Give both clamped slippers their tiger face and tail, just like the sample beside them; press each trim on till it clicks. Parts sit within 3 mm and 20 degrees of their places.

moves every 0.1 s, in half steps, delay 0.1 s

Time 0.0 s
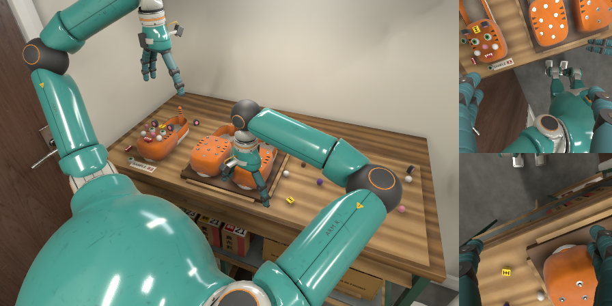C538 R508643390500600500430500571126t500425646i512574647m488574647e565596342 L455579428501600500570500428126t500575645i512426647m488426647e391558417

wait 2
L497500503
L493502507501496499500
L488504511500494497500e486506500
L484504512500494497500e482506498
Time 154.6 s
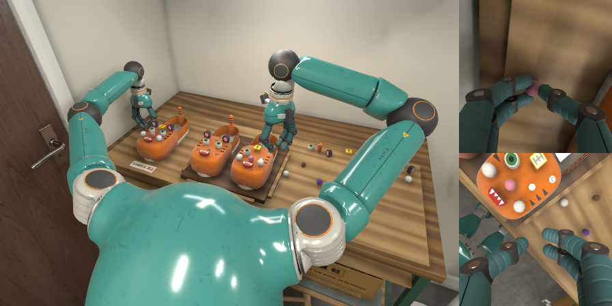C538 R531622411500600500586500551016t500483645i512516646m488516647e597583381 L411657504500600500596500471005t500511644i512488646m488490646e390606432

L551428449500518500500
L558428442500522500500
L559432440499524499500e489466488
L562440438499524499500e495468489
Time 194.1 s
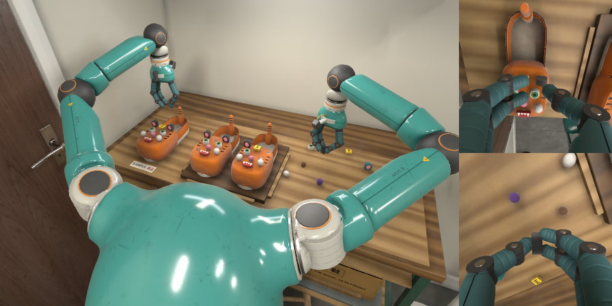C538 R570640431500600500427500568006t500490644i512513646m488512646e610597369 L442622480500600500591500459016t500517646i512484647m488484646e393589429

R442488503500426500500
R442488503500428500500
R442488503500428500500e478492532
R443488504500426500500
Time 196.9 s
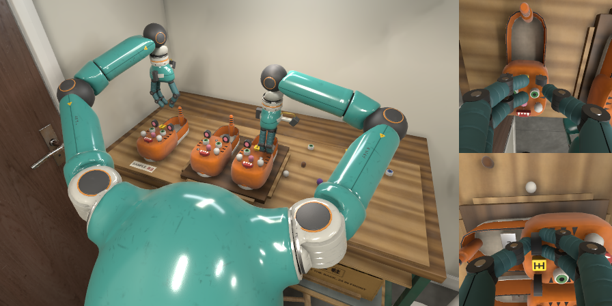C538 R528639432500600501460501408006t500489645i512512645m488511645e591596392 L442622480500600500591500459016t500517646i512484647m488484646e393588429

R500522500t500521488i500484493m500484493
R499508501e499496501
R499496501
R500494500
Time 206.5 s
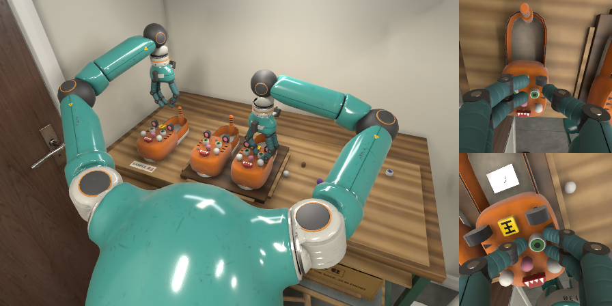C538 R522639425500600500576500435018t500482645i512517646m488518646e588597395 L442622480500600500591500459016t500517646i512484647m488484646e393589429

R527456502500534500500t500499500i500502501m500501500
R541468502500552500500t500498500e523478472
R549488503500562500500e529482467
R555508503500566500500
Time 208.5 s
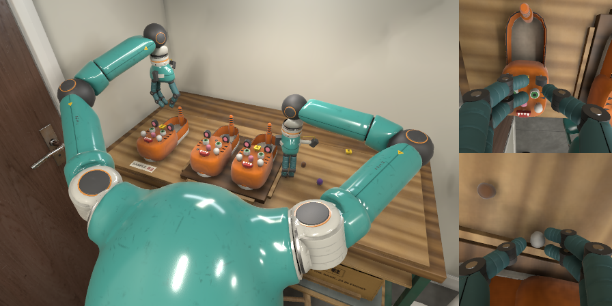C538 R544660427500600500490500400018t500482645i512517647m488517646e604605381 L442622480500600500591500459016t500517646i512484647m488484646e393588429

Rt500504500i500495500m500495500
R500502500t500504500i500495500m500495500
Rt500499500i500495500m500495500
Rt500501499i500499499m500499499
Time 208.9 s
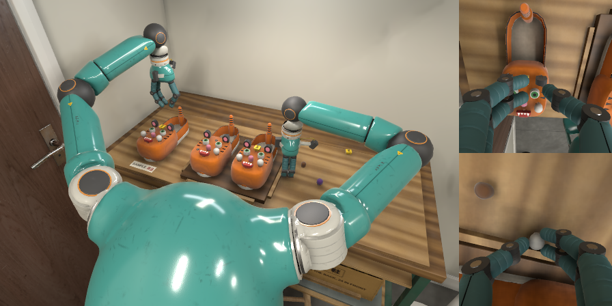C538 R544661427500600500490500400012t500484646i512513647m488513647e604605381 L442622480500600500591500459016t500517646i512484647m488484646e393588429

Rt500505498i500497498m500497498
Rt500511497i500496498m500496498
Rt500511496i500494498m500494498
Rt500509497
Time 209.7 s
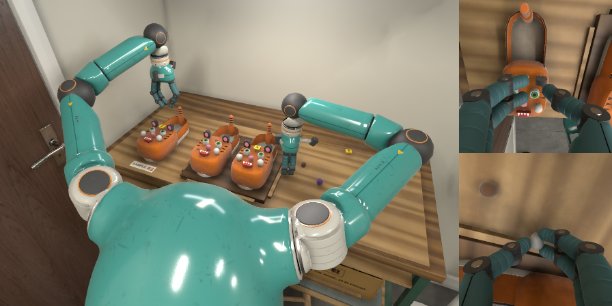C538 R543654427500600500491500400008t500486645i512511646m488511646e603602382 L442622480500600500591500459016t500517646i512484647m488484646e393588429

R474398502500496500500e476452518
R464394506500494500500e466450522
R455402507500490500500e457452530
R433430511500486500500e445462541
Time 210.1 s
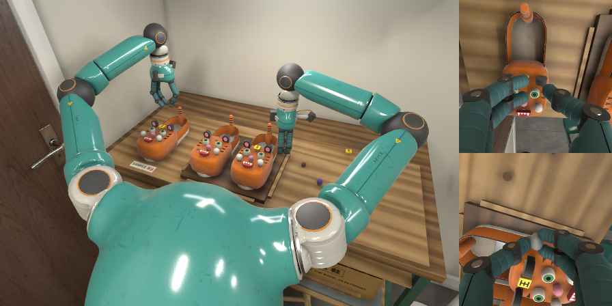C538 R536632428500600500496500400007t500486645i512511646m488511646e596592386 L442622480500600500591500459016t500517646i512484647m488484646e393588429

R411458514500482500500e431458547
R395484517500480500500e423464549
R391500519500478500500
R391504519500478500500
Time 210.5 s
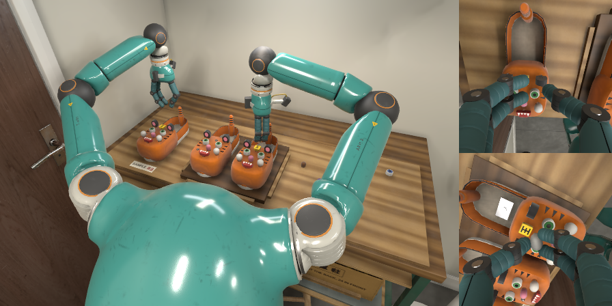C538 R514627432500600500511500401007t500487645i512511646m488511646e579585397 L442622480500600500591500459016t500517646i512484647m488484646e393589429

R391506519501478501500
R389504517501478501500e406498540
R389504517501478501500e400492532
R389508517500478500500e398500526
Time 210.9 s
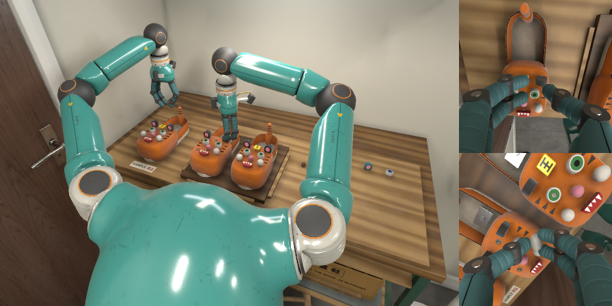C538 R490628435500600500527500404007t500487645i512511646m488511646e558585406 L442622480500600500591500459016t500517646i512484647m488484646e393588429

R394512516500478500500e398506520
R409510515501482501500e413502511
R430508511501486501500
R462506506
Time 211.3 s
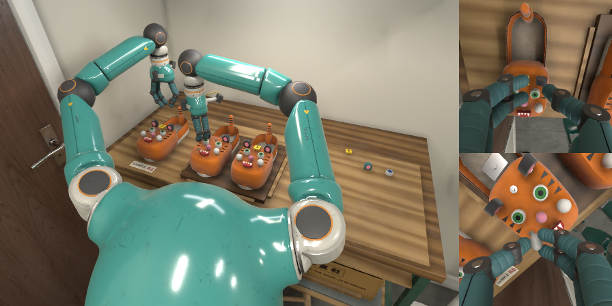C538 R470630438501600500540500409007t500487645i512511646m488511646e538585409 L442622480500600500591500459016t500517646i512484647m488484646e393588429

hold
hold
hold
R507510502
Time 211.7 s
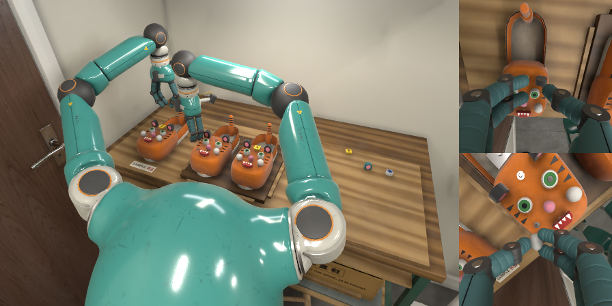C538 R469631438500600500541500409007t500487645i512511646m488511646e536586409 L442622480500600500591500459016t500517646i512484647m488484646e393588429

R511522503
R510528502
R504526502
R500520500t500509496i500495498m500494498
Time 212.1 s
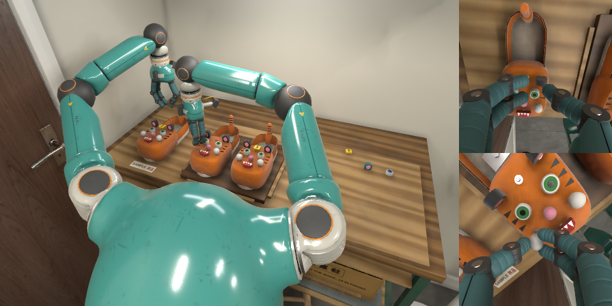C538 R470636438500600500541500409008t500486645i512511646m488511646e539589410 L442622480500600500591500459016t500517646i512484647m488484646e393588429

R500516500
R500514500
R500514500
hold
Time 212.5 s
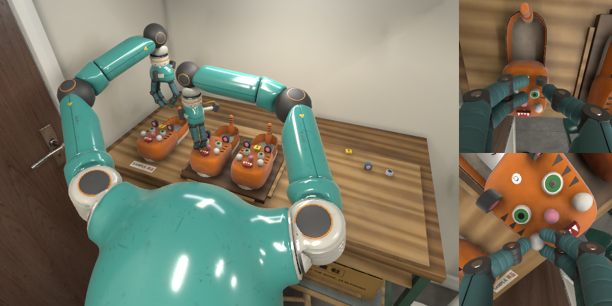C538 R470639438500600500541500409009t500486645i512512646m488512646e539591410 L442622480500600500591500459016t500517646i512484647m488484646e393588429

hold
R500506500t500511496i500491497m500492497
R501508501t500516493i500486495m500487495
R501514501t500517492i500485494m500486494
R503520500t500518492
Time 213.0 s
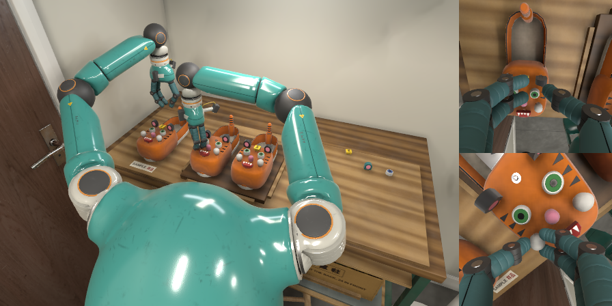C538 R470639438500600500541500409008t500486645i512512646m488511646e539591410 L442622480500600500591500459016t500517646i512484647m488484646e393588429

R503526500
R501530501
hold
R503526500
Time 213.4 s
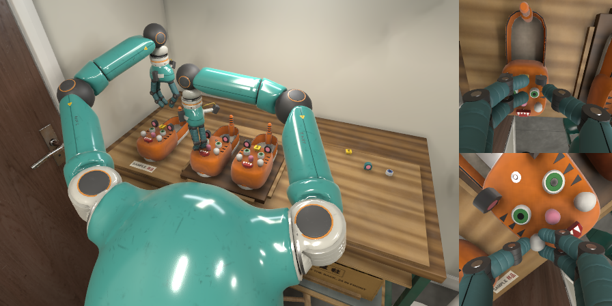C538 R470640438499600501541501409007t500487644i512511645m488511645e540591411 L442622479500600500591500459016t500517646i512484647m488484646e393588429

R503512500
R503496500
R503494500e497490497
hold
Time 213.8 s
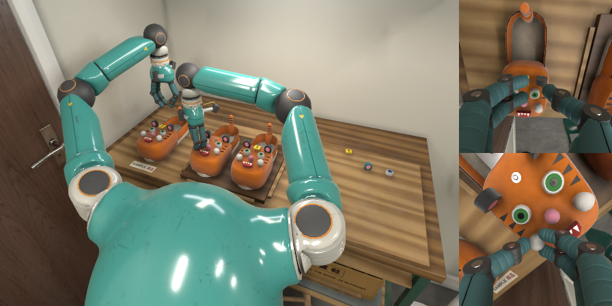C538 R470639438500600500541500409008t500486645i512512646m488511646e539591410 L442622480500600500591500459016t500517646i512484647m488484646e393589429

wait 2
R503498500t500514494i500489496m500490496
R503500500t500505498i500496499m500496499
Rt500499500i500501500m500501500
Rt500498500i500502500m500502500
Rt500497500i500503500m500503500
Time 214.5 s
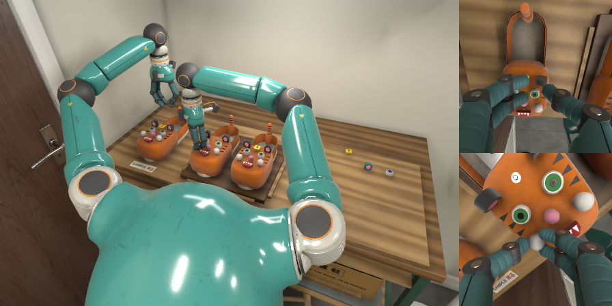C538 R470639438500600500541500409012t500484645i512513646m488513646e539590410 L442622480500600500591500459016t500517646i512484647m488484646e393589429

Ri500503500m500503500
Rt500498500i500503500m500503500
R500498500t500499500
R500488500i500501500
R503476500500502500500t500497500i500504500m500505500
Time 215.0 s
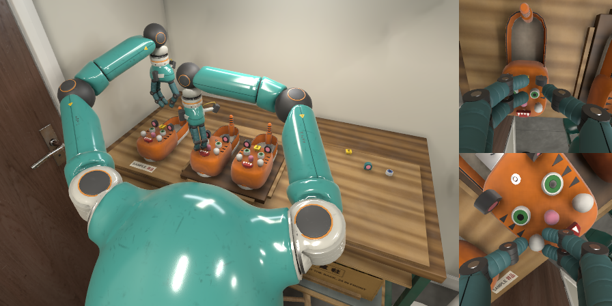C538 R470639438500600500541500409017t500482645i512516646m488516646e539590410 L442622480500600500591500459016t500517646i512484647m488484646e393589429

R525470503500520500500t500496500i500505500m500506500
R551472504500540500500t500496500i500505500
R573480507500556500500t500497500
R583486509500566500500i500502500e571484485
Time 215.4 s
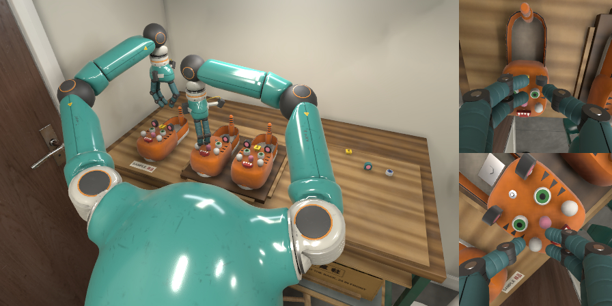C538 R478633439500600500522500402026t500478645i512521647m488521646e548587409 L442622480500600500591500459016t500517646i512484647m488484646e393589429

R586492509500568500500e573484480
R585494508500568500500e568488479
R586500509497570500500e567496477
R586498509500570500500
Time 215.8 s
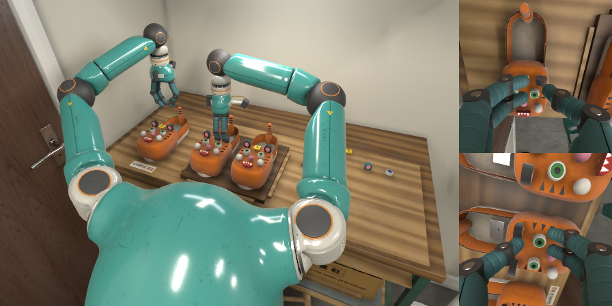C538 R497631441500600500470500405028t500477645i512522647m488522646e563584404 L442622480500600500591500459016t500517646i512484647m488484646e393588429

R586500509500568500500
R586502509500568500500
R586508509499568499500e553500471
R585512510499570499500e550498469
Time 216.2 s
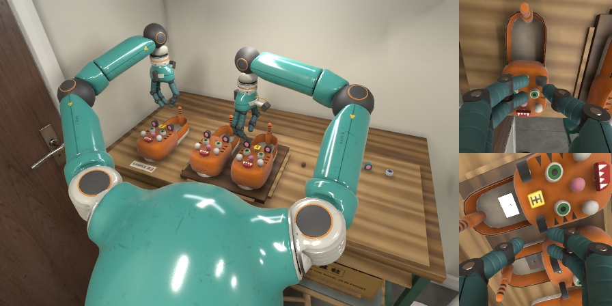C538 R516631444500600500426500432028t500477645i512522647m488522646e577584398 L442622480500600500591500459016t500517646i512484647m488484646e393588429

R585516510500570500500e550504469
R586520509500568500500e549506467
R586522509500568500500e545508468
R586522509499570499500e539504468
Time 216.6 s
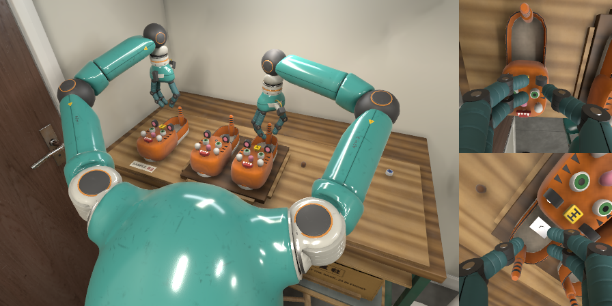C538 R535635446500600500402500478028t500477645i512522647m488522646e588586391 L442622480500600500591500459016t500517646i512484647m488484646e393589429

R586522509499570499500
R586520509500568500500
R586522509500568500500
R586522509500568500500
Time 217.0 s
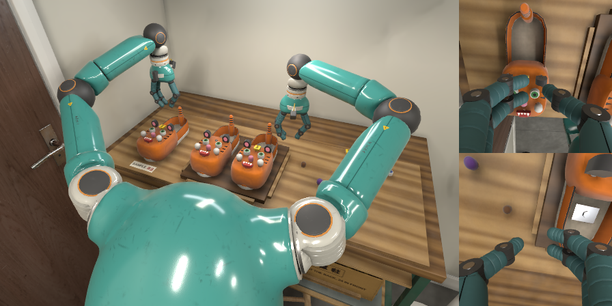C538 R554640449500600500405500531028t500477645i512522647m488522646e595588385 L442622480500600500591500459016t500517646i512484647m488484646e393588429

R586522509500568500500
R586522509500570500500e522508476
R583522509499570499500e516504479
R583520509500568497500
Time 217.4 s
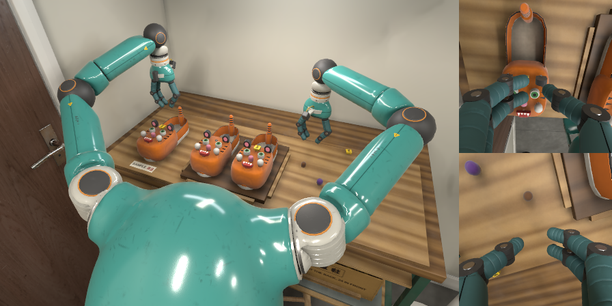C538 R573645451499600500433500574028t500477645i512522647m488522646e600590380 L442622480500600500591500459016t500517646i512484647m488484646e393589429

R586520509501568499500
R586522509500568500500
R586522509500568500500
R582522510500566500500
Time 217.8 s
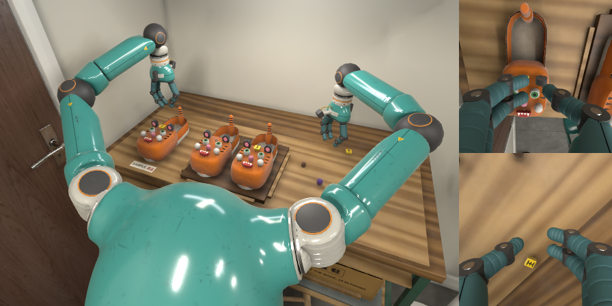C538 R591649453500600500479500598028t500477645i512522647m488522646e603593379 L442622480500600500591500459016t500517646i512484647m488484646e393589429

R569518509500556500500e498506504
R554514507499544499500
R528506503500524497500
hold
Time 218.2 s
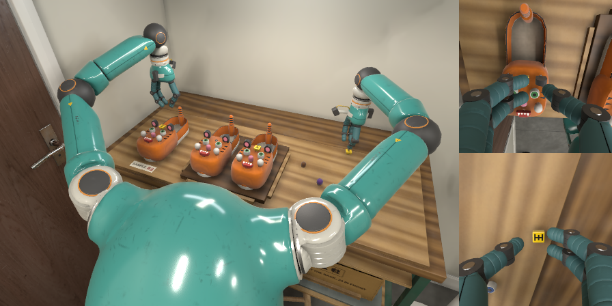C538 R605653455500600499518501598028t500477645i512522647m488522646e602595380 L442622480500600500591500459016t500517646i512484647m488484646e393588429

R501500499
hold
R500504500
R501520501
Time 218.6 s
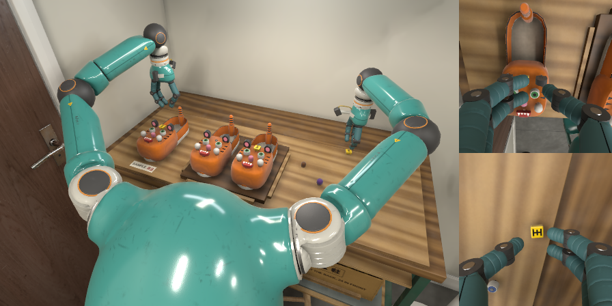C538 R606653455501600500519500598028t500477645i512522647m488522646e602595380 L442622480500600500591500459016t500517646i512484647m488484646e393588429

R504538504500498500500
R503542503
R501534501t500504500i500496500m500497500
R500522500t500505500i500495500m500496500
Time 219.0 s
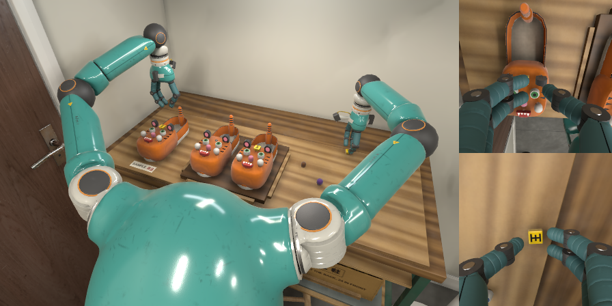C538 R606660455500600500518500598028t500477645i512522647m488522646e603598381 L442622480500600500591500459016t500517646i512484647m488484646e393588429

R500512500
Rt500505500i500495500m500496500
Rt500505500i500495500m500496500
Ri500495500m500496500
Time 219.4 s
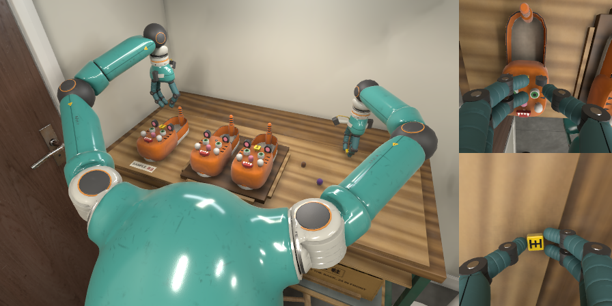C538 R606663455500600500518500598018t500482645i512517647m488518646e603599381 L442622480500600500591500459016t500517646i512484647m488484646e393588429

Rt500501500i500499500m500499500
Rt500505498i500496498m500497499
Rt500510496i500493497m500494498
Rt500513494i500491496m500492496
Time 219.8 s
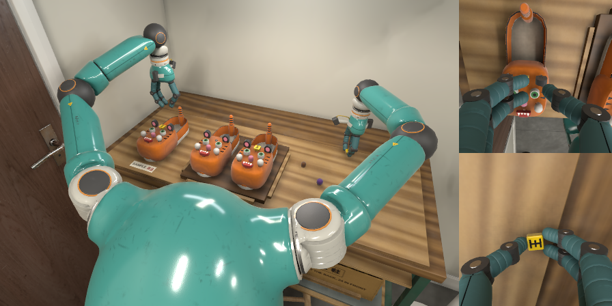C538 R606663456500600500518500598016t500483646i512516647m488517647e603599381 L442622480500600500591500459016t500517646i512484647m488484646e393588429

Rt500512495m500492497
R497496500i500490497m500491497
R486478500
R469460499500502500500
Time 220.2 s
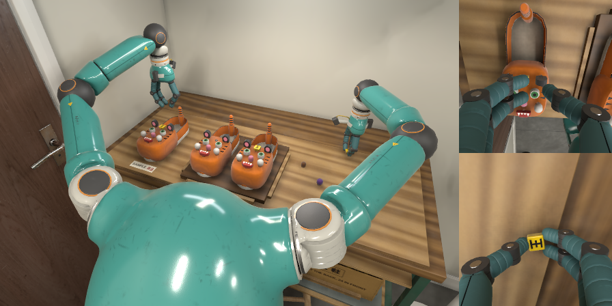C538 R606662455500600500518500598014t500485645i512516647m488516646e603598380 L442622480500600500591500459016t500517646i512484647m488484646e393588429

R442454497500504500500
R417458497500506500500e492472500
R404464498499506501500e486472505
R401468498499506501500e481474512
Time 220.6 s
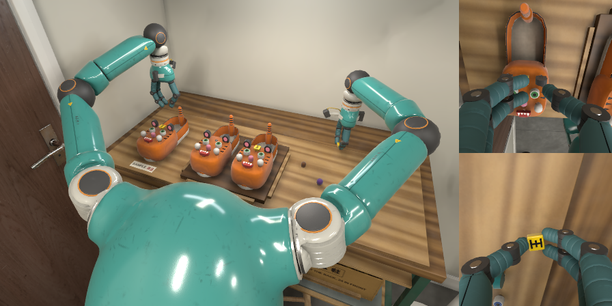C538 R592653455501600500521500598014t500484645i512516647m488516646e601592380 L442622480500600500591500459016t500517646i512484647m488484646e393588429

R402468496500506500500e480474514
R402468496500506500500
R402466496
R401468498499504501500
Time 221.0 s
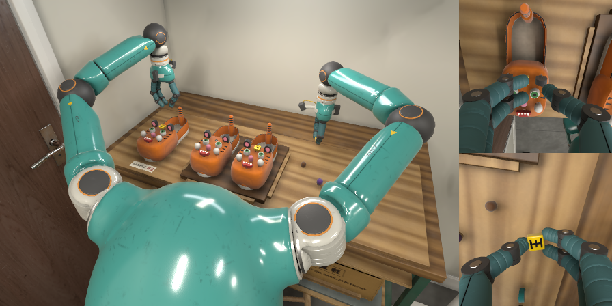C538 R570646454501600500525500597014t500484645i512516647m488516646e596587384 L442622480500600500591500459016t500517646i512484647m488484646e393588429

R402468496499506501500
R402468496500506500500e460474525
R402468496500506500500e454472527
R401468498500506503500e451474527
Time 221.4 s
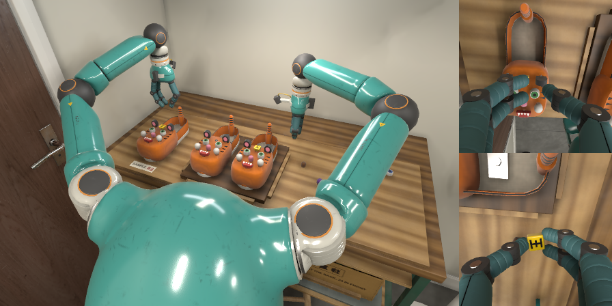C538 R548639453501600500529500596014t500484645i512516647m488516646e587582390 L442622480500600500591500459016t500517646i512484647m488484646e393589429

R401472498500506503500
R401480498500506500500
R398484498500506500500
R398490498500506500500
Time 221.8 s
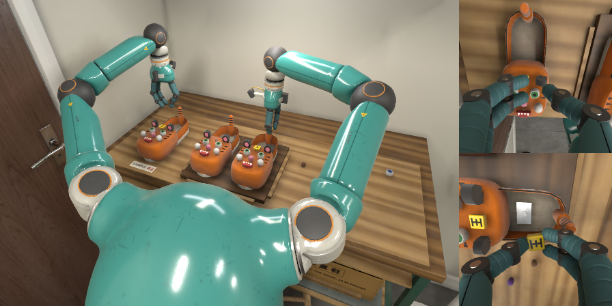C538 R526633452500600500534500594014t500484645i512516647m488516646e575578396 L442622480500600500591500459016t500517646i512484647m488484646e393589429

R398492498500506500500
R398490498500506500500e426486524
R400492496500506500500e422484519
R402494496501506501500
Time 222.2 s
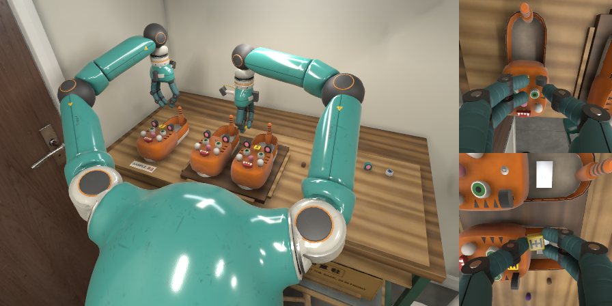C538 R504631451500600500538500592014t500484645i512516647m488516646e558576402 L442622480500600500591500459016t500517646i512484647m488484646e393588429

R417504497500504503500
R438512499500504500500
R469510499500502500500
hold
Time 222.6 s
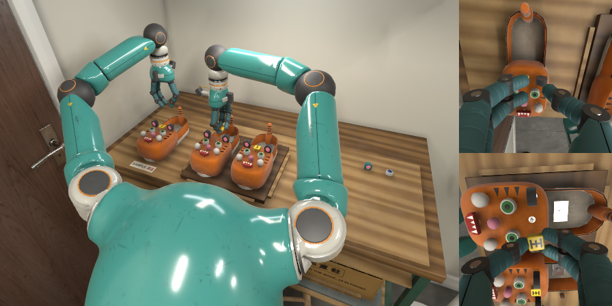C538 R488632450500600500541500591014t500484645i512516647m488516646e547577404 L442622480500600500591500459016t500517646i512484647m488484646e393588429

R501500501
Ri500487495m500497499
R501498499
R514486492500490500500t500509497i500485494m500501501
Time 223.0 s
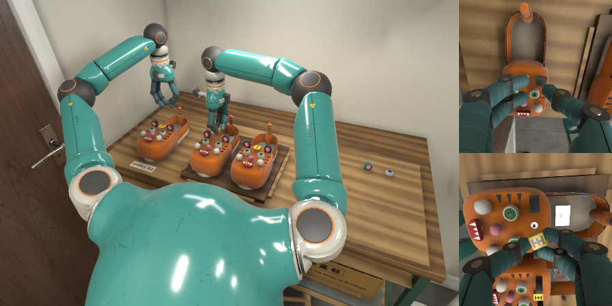C538 R488632450500600500541500591009t500487644i512516647m488509644e548577404 L442622480500600500591500459016t500517646i512484647m488484646e393588429

R532476481500476500500
R559482466500458500500
R579494455500444500500e591494471
R587500450500436500500e597500465
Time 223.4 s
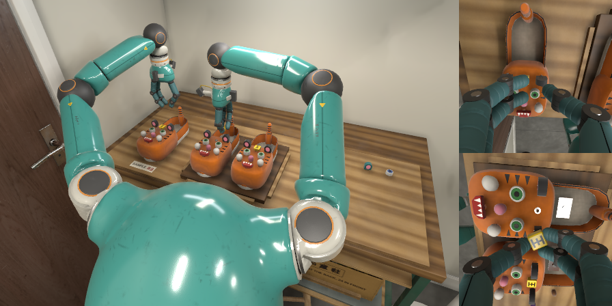C538 R497629445500600500519500598010t500486645i512516647m488510645e561575400 L442622480500600500591500459016t500517646i512484647m488484646e393588429

R587502447500434500500e594508462
R587504450500436500500e590512458
R587502450500436500500e585512452
R586502448499436499500
